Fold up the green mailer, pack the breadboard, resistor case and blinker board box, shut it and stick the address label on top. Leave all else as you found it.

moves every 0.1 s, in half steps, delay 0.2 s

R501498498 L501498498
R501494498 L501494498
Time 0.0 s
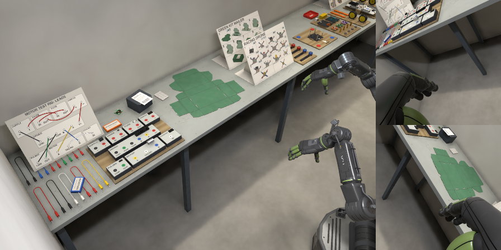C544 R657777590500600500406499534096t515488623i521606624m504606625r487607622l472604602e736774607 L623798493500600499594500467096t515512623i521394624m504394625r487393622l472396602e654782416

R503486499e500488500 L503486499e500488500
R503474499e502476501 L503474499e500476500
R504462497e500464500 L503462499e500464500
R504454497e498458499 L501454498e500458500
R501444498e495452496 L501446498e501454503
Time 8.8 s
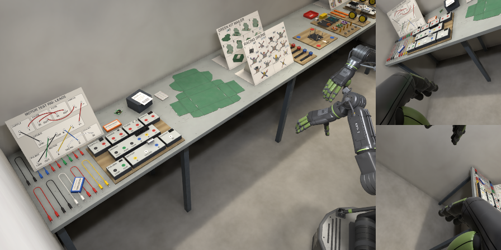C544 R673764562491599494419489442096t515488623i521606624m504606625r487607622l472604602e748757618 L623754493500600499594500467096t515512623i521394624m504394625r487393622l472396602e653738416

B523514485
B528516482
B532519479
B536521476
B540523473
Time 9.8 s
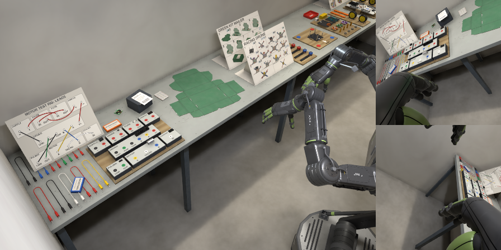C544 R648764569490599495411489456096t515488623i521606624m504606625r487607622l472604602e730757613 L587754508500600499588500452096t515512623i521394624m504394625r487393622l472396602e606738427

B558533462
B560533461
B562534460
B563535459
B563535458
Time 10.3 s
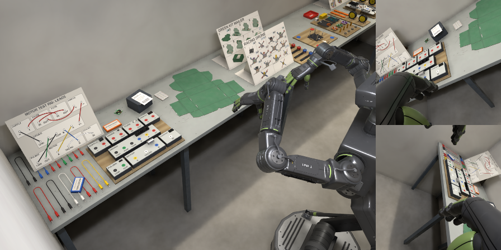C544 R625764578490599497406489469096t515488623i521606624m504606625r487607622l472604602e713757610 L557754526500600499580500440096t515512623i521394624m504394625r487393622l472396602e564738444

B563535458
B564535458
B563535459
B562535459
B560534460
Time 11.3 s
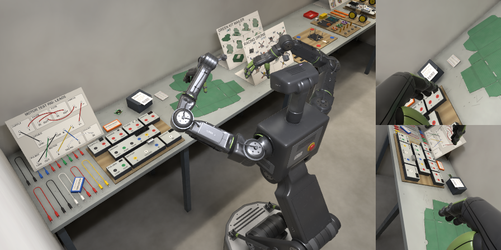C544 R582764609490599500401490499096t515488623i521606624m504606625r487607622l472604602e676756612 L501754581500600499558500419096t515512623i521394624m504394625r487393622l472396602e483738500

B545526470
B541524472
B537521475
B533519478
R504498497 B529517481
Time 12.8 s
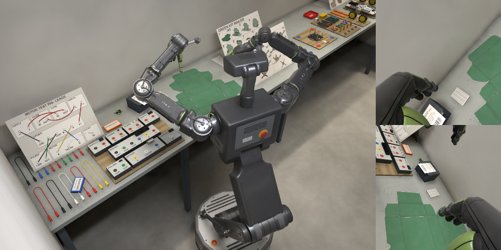C544 R561764635490599502402489519096t515488623i521606624m504606625r487607622l472604602e653756620 L476754624500600499541500409096t515512623i521394624m504394625r487393622l472396602e441738549

hold
hold
hold
hold
Li499500500m500507500r500502500
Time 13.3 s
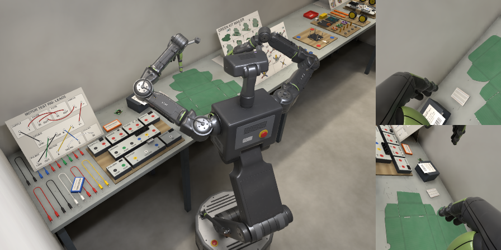C544 R560764635490599502402490519096t515488623i521606624m504606625r487607622l472604602e653757620 L476754624500600499541499409096t515512623i521394624m504394625r487393622l472396602e441738549

Li497500500m500533494r500520501l501508504
Li495500500m501556473r501552487l503537506
Li495500500m502552456r502563458l507561486
Lm502530460r502544447l507556457
Lm501509477r502516459l505528452
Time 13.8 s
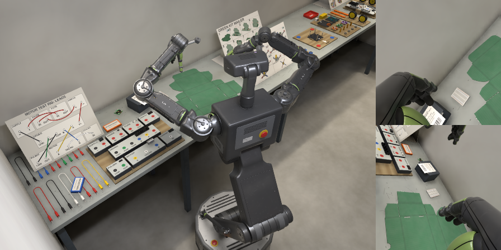C544 R560764635490599502402489519096t515488623i521606624m504606625r487607622l472604602e653756620 L476754624500600499541500409087t515512623i518394624m504426619r488416622l473407607e441738549

Lm501503491r501502485l501504470
Lm500501494r500500498l500499493
Lm500500496r500500498l500500498
Lr500499497l500500498
Ll500500498
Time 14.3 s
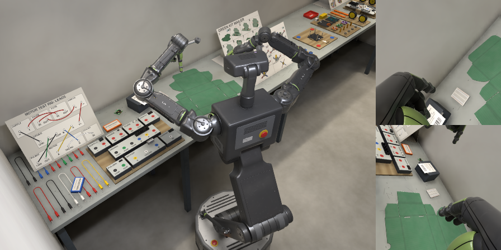C544 R560764635490599502402489519096t515488623i521606624m504606625r487607622l472604602e653756620 L476754624500600499541500409072t515512623i515395624m506457577r490460570l479461561e441738549

Lr500500498
Rm500498500
Ri498500500m500481499r500489501l500498501
Ri496500500m500456485r500458494l502476507
Ri495500500m502444462r502436467l506446496
Ri496500500m502457456r503447447l507438468
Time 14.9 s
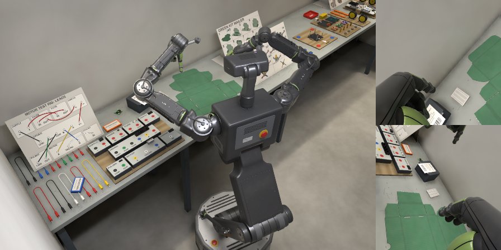C544 R560764635490599502402489519096t515488623i521606624m504602625r488605622l472604602e653756620 L476754624500600499541500409072t515512623i515395624m506457575r490460566l479461560e441738549

Rm502480467r502475452l504460454
Rl502486464
Rm500498493
Rm500500495r500500498l501500497
Rr500500499l501500498
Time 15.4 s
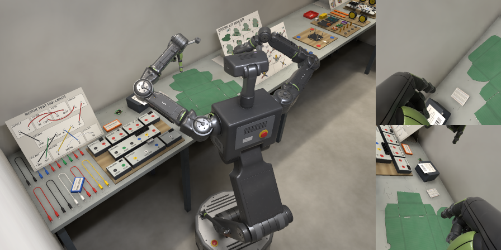C544 R560764635490599502402489519071t515488623i515605624m506543579r490540569l478538566e653756620 L476754624500600499541500409072t515512623i515395624m506457575r490460566l479461560e441738549

Rl501500498
hold
Rl500500498
hold
hold
Rl500501499
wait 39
R504518506500494500500t500503501i500497501 L504520495503512499500t500497501i500502501
R508538517499488502500t500505501i500494501 L510540494503524499500t500495502i500505502
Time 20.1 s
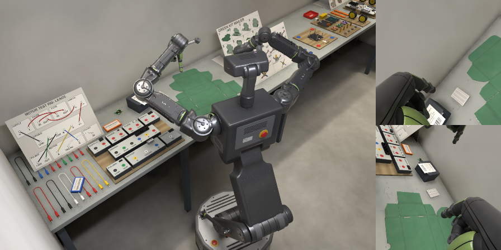C544 R560764635490599502402489519072t515488623i515605624m506544574r490540566l478539560e653756620 L476754624500600499541500409072t515512623i515395624m506457575r490460566l479461560e441738549

R508546519499486502500 L512548494504528497500
R508544519501484503500t500506501i500494501 L513546495505530498500t500495501i500504501
R508544519501484503500t500506501i500494501r500500499 L512546494505530498500t500496501i500504501
R508542519500486504500t500515502i500485502m500500498r500500497l501500498 L512546494505530498500t500485503i500514503m500500497r500500497l500500498
R509542518499486502500t500504500i500496500m500500501r501500500l501500500 L512546494505528498500t500496500i500504500m500500499r500500499l500500499
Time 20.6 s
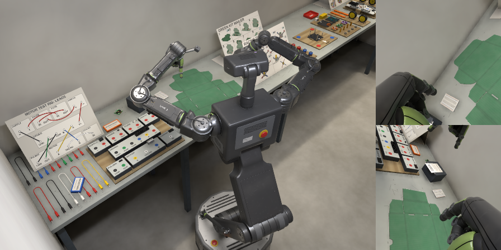C544 R562773640488599501401488509063t515493624i515599625m506544574r490540566l478539560e655762619 L478764624501600502522502402064t515507624i515400625m506457575r490460566l479461560e436746546

R509544518499486502500t500501499i500498499m500500501r500500501 L512546494504528497500t500499499i500501499m500500501r500500501l500499500
R508544519501486503500t500498499i500501498l500500501 L512546494504528497500t500502499i500499499m500500501r500500501l500500501
R510544520501484503500t500502500i500497496 L512546494505530498500t500494501i500503500m500500499r500500499l500500499
R509544518499484502500t500504498i500496494 L512546494505530498500t500498499i500493498m500499500r499500500l500501500e488530479
R508544517499486502500t500506495i500496492 L512546494505528498500t500497498i500498497m500500501r500500501
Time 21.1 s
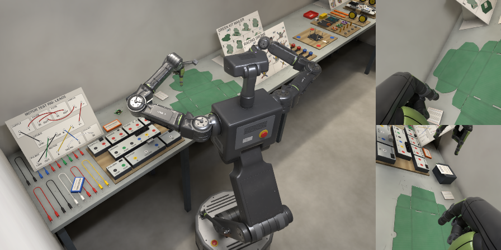C544 R564786645486599499401486495051t515500625i516590625m506543575r490540566l479539560e657767618 L482777623503600506494506400053t515501625i515409628m506457574r490460566l479461559e432756541

R508544519501486503500t500506493i500496492e496508503 L510546494505528498500t500496492m500500501r500500501
R508542519501486503500t499505491i499496492e494512504 L512548494504528497500t500492488
R508542519501486503500t500504492i500496493e490518506 L512548494504528497500t499496493i499506489
R508544519499484502500t500505491i501495493e487518509 L512546494505528498500t500496493i500509486
R508544519499486502500t501505492i501495496 L512546494505528498500t500494495i500511489l501499500
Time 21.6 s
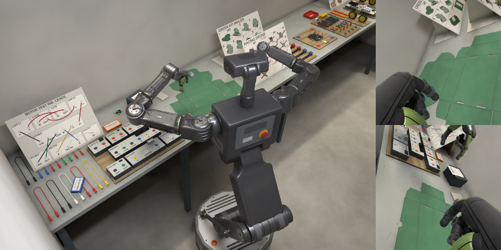C544 R567798651484599496403484482039t515509618i515583614m506544575r490540566l479539560e656772618 L485790623507599509467510406044t516492619i515410625m506456574r490460566l478462559e430764537

R509542518499486502500t501505494i501495498 L511546496505528498500t501488494i501507503m500500498r500499498l501499498
R509542518501486503500t500504497i500496500 L511546496505530498500t500495493i500500499m500500501r500499500l500499500
R508544519501484503500t500505499i500495500 L512546494504530497500i501503493m500500501r500500501l500500501
R508544519501484503500t500505500i500495500 L512546494503528499500t500502497i501505490m500500501r500500501
R508544519499486502500t501507500i501495500 L511548496504528500500t501496499i501507495
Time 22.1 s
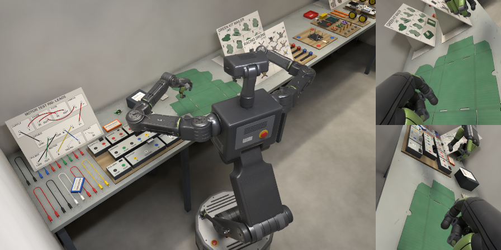C544 R569811657483598493407481468028t516516607i516575608m506544575r490540566l479539560e652777620 L488804622511599510443515419027t516481609i515422617m506456573r490459565l479461558e429773535

R508542517500488500500t501504500i501495500 L511548496505528498500i500503499
R507542514502488501500t501507500i500495500 L512546494505528498500i501505500
R505544509502490501500t500501499i501495498m500500499r500500499l500500499 L512546494505528498500i500505500
R502546505501494498500t500502500i500498500m501500500r500500499l501500500e481512508 L512550497504528500500t501494500i501505500e511526514
R501548503501496498500t500501500r501500500e484510506 L510558498502522501500t500499500i500504500e512526517
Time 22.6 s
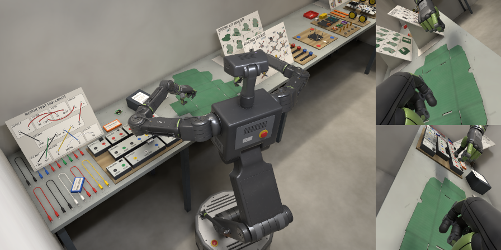C544 R571823663482598491412480456017t517524607i517568608m506544575r490540566l479539560e646782623 L492817622515598510424519438021t517478606i517429608m506456574r490459566l479461560e431782537

R499546502501496498500t501503500r500500501 L508564497501514503500t500497500e512528512
R498548499502498496500t501506497i501493497m500500499r500500499l500500499 L508572497498508504500t500498500i500501500e513532510
R497544496504500497500t500502500i500499500m499500500r499500500l499500500 L506570501t500497500e513528510
R497526496i500501500 L503546499499500502500t500498499i500504498m500500499r500500499l500500499e508518506
R499506497r500500501 L499514497501500503500t500499500i500501500m500499500r500501500l501500500
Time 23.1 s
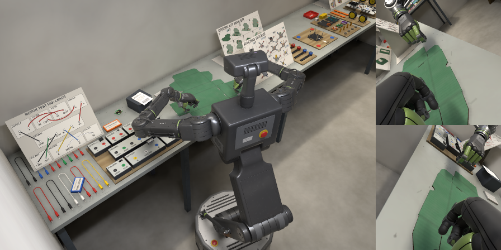C544 R571837664484598491414481452011t517528606i518565608m507543574r490540566l479539560e642786625 L494834622516598509414518452014t517474606i517434608m506457574r490459566l479461560e434789540

Rt500499500l501500500 Lm500500501l501500500
Li500498501m500500501
Li500499500
L501498498
L501496498
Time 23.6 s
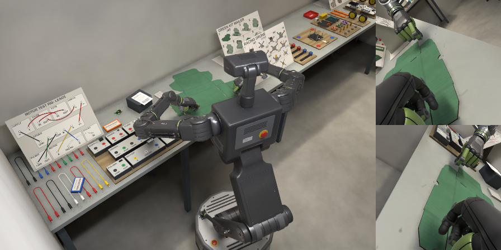C544 R571841664484598492414482452011t517529606i518566608m506543574r490540566l479539560e642788624 L494840622515599508414517453012t517472606i518434608m506457575r490460566l479461560e435792540

L502496496
hold
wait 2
R496516498501500498500 L502516501499500502500
R492532498503500495500 L505532504498500504500
R493532497503500493500 L506530505497500505500
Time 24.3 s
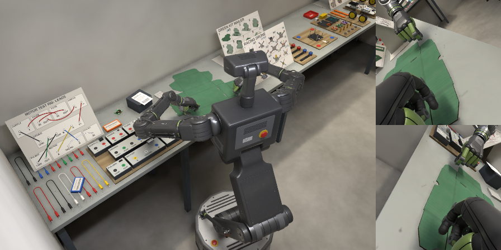C544 R571841664484598492414482452011t517529606i518566608m506543574r490540566l479539560e642787624 L495840622515599508414517453012t517472606i518434608m506457575r490460566l479461560e435791540

R494520495503500493500 L505520503497500507500
R493510492 L508508502
R489508490 L510504502
R489508490500500500500t500499502 L509504504t501500501
R489508490 L509504504t501500501
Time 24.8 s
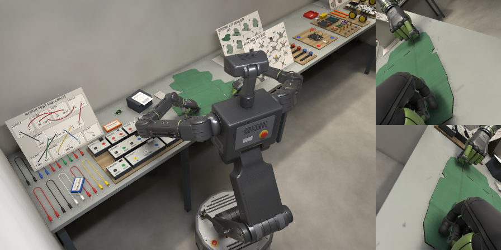C544 R570846664489599494413488452010t517529605i518565607m506543574r490540566l479539560e640789625 L496846623510599506413512452011t517471606i518435608m506457575r490460566l479461560e437793544

R491508491i499501501 L508504502501500498500
R491506491496498505500 L508502502503500495500
R493500492495498506500 L506498501
R493494492495498506500 L507490499503502495500
R491486491495500506500t500501501i500499500 L509482500503502493500t499498500
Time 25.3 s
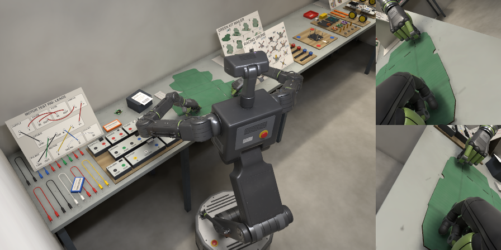C544 R569846663489599495413487453012t517527606i517566608m506543574r490540566l479539560e640789625 L497845624511599507413513452013t518473607i518434608m506457575r490460566l479461560e437793544

R489478490496500509500t500502500 L511474501505500489500t499497499
R487470490495498511500 L513470502506500487500t499496498
R485468489494498513500t500506497 L514468502508500488500t499494497
R482468487490500515500t500508496 L517468506509500486500t499493496
R476470484490500517500t500509495 L521470508509500482500t499492495
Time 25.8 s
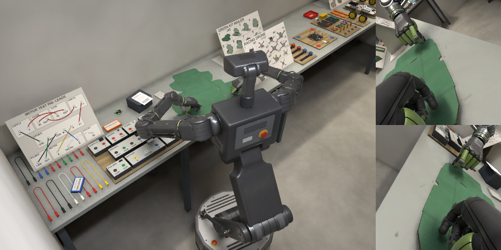C544 R568842663483598491414480453016t517523610i517566608m506543574r490540566l479539560e641789624 L498841624518598510414520453016t518476609i518434608m506457575r490460566l479461560e437794543

R473474483489498519500t500511495 L526472510509500480500t499491495
R469478481489498519500t501511495e493506501 L527478513510502483500t499491496
R466484479490498515500t501510497 L527484513510502485500
R466488479492498512500 L527486513507500486500
R468490478494498508500t501502502 L527486513505500489500t500500502
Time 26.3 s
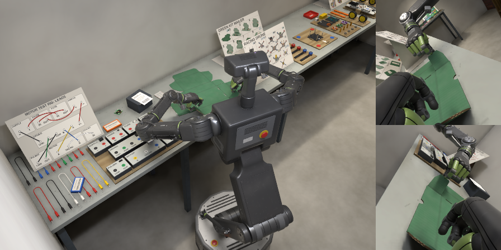C544 R564833661468593483418464456011t517529603i517566608m506543574r490540566l479539560e641790624 L503833627531593518418536455009t516469602i518434608m506457575r490460566l479461560e437796541

R470490479497500507500t500498504 L529486514503500493500t501502504e508500519
R470490479497500507500t500495505 L531488515503500493500t501504505
R472492480496500509500t500493505 L529490514503500493500t501506505
R469500481494500508500t500492505 L532500513504500491500t500506505
R467508480494500508500t500492504 L532508513506500492500t500506504
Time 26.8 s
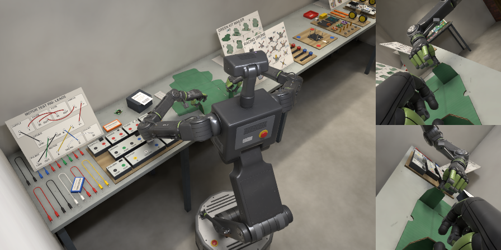C544 R555829656461590479422456457003t518536602i517566608m506543574r490540566l479539560e640791624 L510829631539589522422545457006t517466603i518434608m506457575r490460566l479461560e440798545

R467514480t500495503 L531516515t500505502
R472520480t500496501 L527522513t500503501
R477526483e486510502 L524526509
R482530487t500499500e487510500 L519528507t500501500
R486530491e487512500 L514530504t500500499
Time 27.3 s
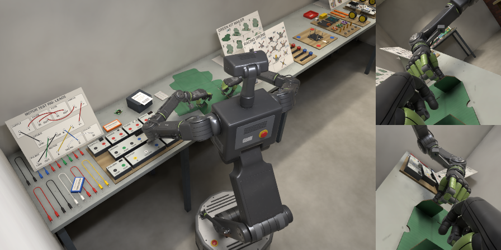C544 R547832651456587476424450458013t518527608i517566608m506543574r490540566l479539560e637796624 L519832636544587524424550458013t517474608i518434608m506457575r490460566l479461560e445803549

R490528493t499501500 L508530502t500499499
R494524495 L504524502t500499499
R498520495t499501499 L502518501
R498514495t499502499 L503510499t500499499
R497510496t500501499 L501506498
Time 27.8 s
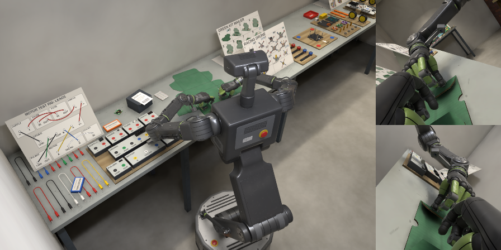C544 R544840650456587476424450458013t518526607i517566608m506543574r490540566l479539560e634798624 L522840637544587524424550458013t518473607i518434608m506457575r490460566l479461560e449807551

R498498499 L498494499
R501484498 L496480498
R503482499 L497478496
hold
Lt500500501
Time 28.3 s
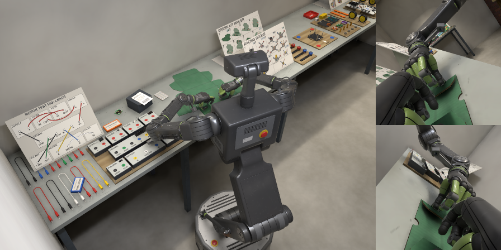C544 R544839650457587476424451458011t517528606i517566608m506543574r490540566l479539560e634798624 L522839638543587524424549458012t518472606i518434608m506457575r490460566l479461560e448807551

hold
R501492498503500499500 L496494498499500502500
R508466506509500491500t500500501 L486466496495500511500
R517440515515500483500i500500499 L477438492494500522500e469426519
R521438517520502481500 L475438488493500528500
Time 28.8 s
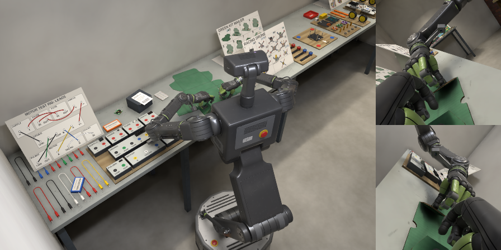C544 R544838650457587476424451458011t517528606i517566608m506543574r490540566l479539560e635798624 L521837637543587524424549458011t518472607i518434608m506457575r490460566l479461560e448806551

R523454513523502480500t500499500i500502500 L474454485495498529500t500501500i500499500
R523472507525502481500e521458501 L480472482499496530500
R524486500527502484500t500498499i500502500 L484486477501496531500t500502499i500498500
R526494497527504484500t500498500 L488494474502498532500
R525498494527504484500t500498500i500502500 L490498475502498532500t499502500i499498500
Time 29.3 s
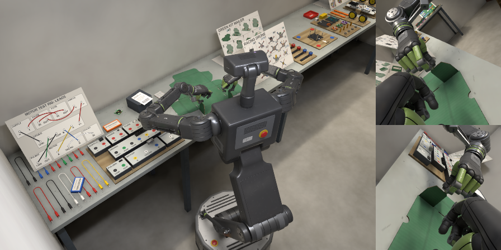C544 R551826654472596494416473452012t517528607i517567608m506543574r490540566l479539560e640786625 L514825634520596521415527455012t517472607i518434608m506457575r490460566l479461560e440787554

R525498494529504485500t500498500 L490498475502496532500
R522498495527504486500 L489498477502496529500
R512498497515502492500 L493498486500498518500t500501500
R504496497
hold
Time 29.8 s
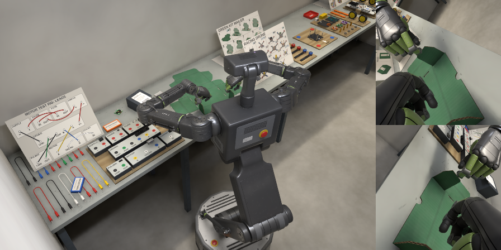C544 R558826655486597520412498452016t517525606i517569608m506543574r490540566l479539560e648780622 L510825628490597522412502452016t517474607i517431608m506457575r490460566l479461560e439778555

L499498497
R499502497 L499502497
R500520500 L496520498
R502538501501500498500i500499500 L496540500i500501500e501514498
R500542500t500503500i500497499m500500499r500500499 L496544500t500497499i500503499m500500499r500499499l500500499
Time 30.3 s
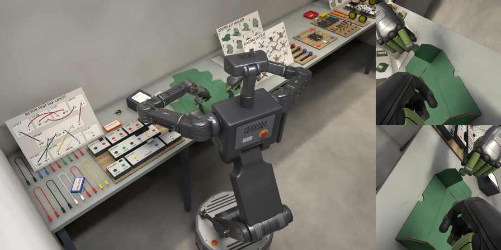C544 R559826655487597522412499452017t517525606i517569608m506543574r490540566l479539560e649780622 L509825628487597522412500452016t517475606i517431608m506457575r490460566l479461560e439777555

R499536497t500504500i500496500m501500500r500500499 L498536499t501496500i501503500m500500499r500499500l499500500
R499522497t500504499i500497499m500500499 L501522498t501496499i501503499r500500499
R499510497t500502500i500498500m500500501r500500501 L501512498t500498500i500501500m500500501r500500501l500500501
R499502497t500502499i500496499m500500499r500500499 L499504497502500501500t500498499i500504499m500500499r500500499l501500499
Rt500500501i500500501m500500501r500500501 Lt500500501i500500501m500500501r500500501l501500500
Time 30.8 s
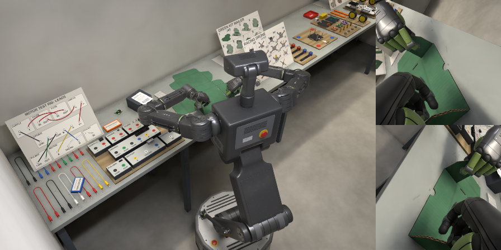C544 R559836655488597522412500452012t517528606i517566608m506543574r490540566l479539559e648783622 L509835628488597522412500452012t517472606i518434607m506457574r490460566l478461559e440782555

Rt500502499i500496499m500500499r500500499l500500499 Lt500498499i500504499m500500499r500500499l500500499
Rt500502501i500498501m500500501r500500501l500500501 Lt500498501i500502501m500500501r500500501l500500501
Rt501502499i501496499m500501500r500500499l500500499 Lt500498499i500503499m500499500r500500499l500500499
Rt500501501i500500501m500500501r500500501l500500501 Lt500499501i500501501m500500501r500500501l500500501
Rt501504499i501496499m500500499r500500499l500500499 Lt501497499i501504499m500500499r500500499l500500499
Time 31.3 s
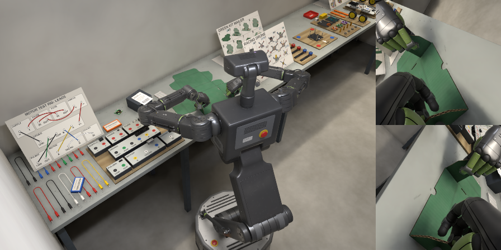C544 R559836655488597522412500452007t517531606i518562608m506543574r490540566l479539559e648783622 L509836628487597523412500452007t517469606i518438607m506457574r490460566l479461559e440782555

Rt500503501i500498501m500500501r500500501l500500501 Lt500497501i500503501m500500501r500500501l500500501
Rt500501499i500497499m500501500r500501500l501500500 Lt500497499i500503499m500500499r500500499l501500500
Rt500505498i500494498m500500498r500501498l501501498 Lt500499501i500500501m500500501r500500501l500500501
Rt501509495i502491495m500500497r500500497l501500497 Lt500497498i501504498m500500499r500500499l500500499
Rt501508496m500500497r500500497l501500497 Lt500494497i501507497m500500497r500500497l500500497
Rt501508496i501495497m500500497r500500497l500500497 Lt501491495i502510495
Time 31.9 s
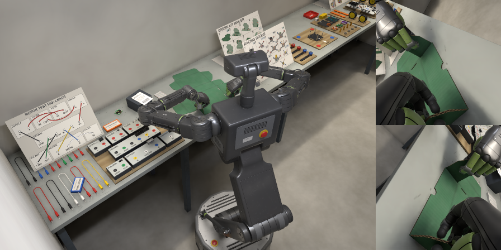C544 R559836655488597522412500452002t518534605i518558607m506544573r490541566l479539559e648783622 L509836628487597523412500452002t518466606i518441607m506457574r490460566l479461560e440782555

Rt501508496i501496498m500500497r500500497 Lt501490495i501508496m500500497r500500497l501499497
Rm500500497r500500497l500500498 Lt501488495i501507497m500500497r500500497l501499498
Rt501511496i501494498m500500497r500500497l500501498 Lm500500497l501499498
Rm500500497l500501498 Lt501488495i501506498m500500497r500500497l500500498
Rt501511495i500493497r500501497l500501498 Li501507497m500500497r500500497l500500498
